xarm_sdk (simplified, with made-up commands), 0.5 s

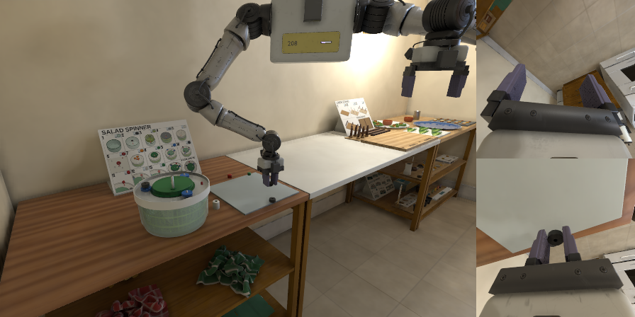R 207 -130 71, 1 0 -100, -54 84 0, 25. L 445 270 445, 0 0 -100, 0 100 0, 94. Base. Camera 1170 -84 498, -93 -17 -32, -18 98 -1
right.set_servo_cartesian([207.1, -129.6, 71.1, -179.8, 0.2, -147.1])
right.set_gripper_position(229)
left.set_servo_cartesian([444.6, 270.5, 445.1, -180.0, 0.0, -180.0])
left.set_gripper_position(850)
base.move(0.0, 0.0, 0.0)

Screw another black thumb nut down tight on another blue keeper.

right.set_servo_cartesian([285.8, -199.0, 140.4, -179.8, -0.1, -136.3])
right.set_gripper_position(7)
left.set_servo_cartesian([444.9, 270.1, 445.2, -180.0, 0.0, -180.0])
base.move(-0.1, 0.1, 0.0)
